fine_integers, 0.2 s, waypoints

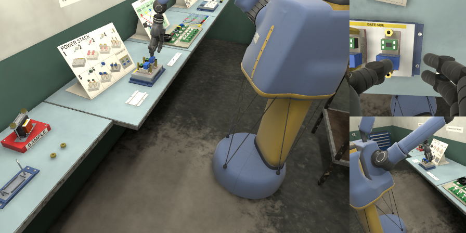R 708 -213 954, 14 -6 -99, -44 -90 0, 47, tips 0 -35 177, 15 34 178, -15 34 178. Base. Camera 751 1184 1579, -10 -77 -63, -99 11 3
70829,-21279,95418,30206,-6999,2278,4703,0,-3545,17659,1517,3412,17826,-1517,3405,17789,0,0,0

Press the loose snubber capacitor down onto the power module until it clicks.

70833,-21327,95392,30213,-7003,2274,4670,0,-3558,17658,1517,3382,17819,-1517,3419,17783,4,2,0
